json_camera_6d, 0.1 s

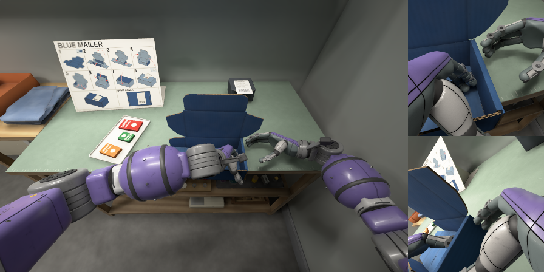R 183 49 559, -92 39 -4, -32 -68 66, 75, tips 15 1 125, 21 92 126, 4 92 125, -12 92 121. L 115 111 538, 53 65 54, -2 65 -76, 83, tips 15 2 124, 21 -97 126, 3 -95 125, -11 -94 122. Base. Head 0 50. Camera 519, 0 -64 -77
{"right": {"position": [0.183, 0.049, 0.559], "rotation": [-0.231, -0.624, -0.746, -0.321, -0.675, 0.664], "gripper": 0.075, "thumb": [0.015, 0.001, 0.125], "index": [0.021, 0.092, 0.126], "middle": [0.004, 0.092, 0.125], "ring": [-0.012, 0.092, 0.121]}, "left": {"position": [0.115, 0.111, 0.538], "rotation": [0.848, -0.394, -0.354, -0.016, 0.648, -0.761], "gripper": 0.083, "thumb": [0.015, 0.002, 0.124], "index": [0.021, -0.097, 0.126], "middle": [0.003, -0.095, 0.125], "ring": [-0.011, -0.094, 0.122]}, "base": [0.000, 0.000, 0.000], "head": [0.001, 0.873]}

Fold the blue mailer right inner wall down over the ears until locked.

{"right": {"position": [0.185, 0.059, 0.534], "rotation": [-0.265, -0.621, -0.738, -0.176, -0.721, 0.670], "gripper": 0.075, "thumb": [0.015, 0.002, 0.125], "index": [0.021, 0.092, 0.126], "middle": [0.004, 0.092, 0.125], "ring": [-0.012, 0.092, 0.121]}, "left": {"position": [0.115, 0.113, 0.542], "rotation": [0.848, -0.398, -0.349, -0.015, 0.640, -0.768], "gripper": 0.083, "thumb": [0.015, 0.002, 0.124], "index": [0.022, -0.096, 0.126], "middle": [0.004, -0.095, 0.125], "ring": [-0.016, -0.105, 0.121]}, "base": [0.000, 0.000, 0.000], "head": [0.001, 0.873]}
